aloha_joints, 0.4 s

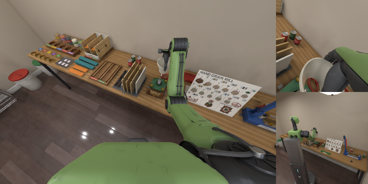R joints 41 4 94 -98 5, 642 -189 355, 0 0 -100, 99 -11 0, 96, tips 15 -19 119, 21 112 121, 4 110 124, -13 108 121. Torso joints 922. Base. Head 0 58. Camera 118 0 803, 53 0 -85, 0 -100 0
[0.720, 0.067, 1.635, -1.712, 0.088, 1.00, 0.015, -0.019, 0.119, 0.021, 0.112, 0.121, 0.004, 0.110, 0.124, -0.013, 0.108, 0.121, 0.922, 0.000, 0.000, 0.000, 0.000, 1.011]

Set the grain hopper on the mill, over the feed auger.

[0.718, 0.068, 1.644, -1.718, 0.089, 1.00, 0.013, -0.012, 0.120, 0.020, 0.101, 0.125, 0.005, 0.104, 0.125, -0.012, 0.104, 0.122, 0.922, -0.002, 0.000, 0.008, 0.000, 1.011]
